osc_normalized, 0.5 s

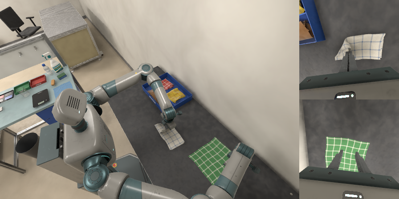R 734 -366 120, 0 0 -100, -98 -18 0, 50. L 517 61 77, -3 19 -98, 16 -97 -19, 2. Base. Camera 320 -497 1150, 12 63 -77, 93 -35 -13

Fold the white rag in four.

[0.000, -0.002, -0.001, 0.000, 0.000, 0.000, 0.22, 0.046, -0.267, -0.036, 0.213, 0.032, 0.003, 1.00, 0.000, 0.000, 0.000]
